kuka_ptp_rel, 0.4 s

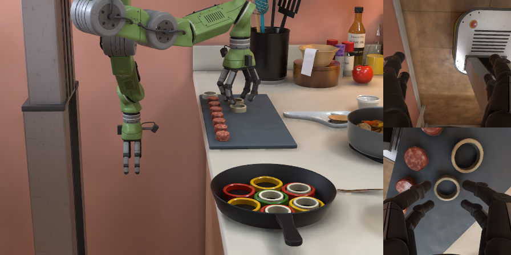R joints -38 -15 75 40 43 -124 50, 419 64 969, 0 0 -100, 86 51 0, 46, tips 19 -31 147, 18 31 146, -18 31 147, -18 -31 147. L joints 86 -53 42 63 16 -61 20, 86 284 679, 0 0 -100, 0 -100 0, 126, tips 18 74 147, 18 -74 147, -18 -74 147, -18 74 147. Torso joints 832. Base. Camera 211 -1710 1455, 4 95 -31, 100 -4 0

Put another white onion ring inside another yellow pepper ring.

R: PTP_REL {A1 0.13, A2 0.22, A3 -1.83, A4 0.31, A5 -1.21, A6 2.04, A7 -1.34}
R: GRIP(46.7)
